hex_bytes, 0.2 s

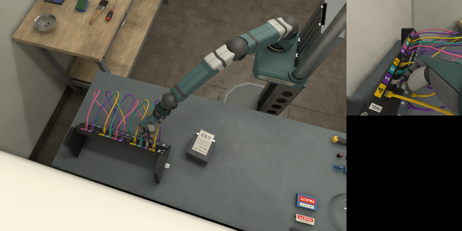R -183 1108 330, -4 71 -70, -94 22 27, 1, tips 13 35 125, 16 57 127, 7 45 62. Base. Camera 2090, -5 93 38, 100 5 0

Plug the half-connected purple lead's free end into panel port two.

8187FC8028227737EBFFF8008008008008008008008008008008007FD
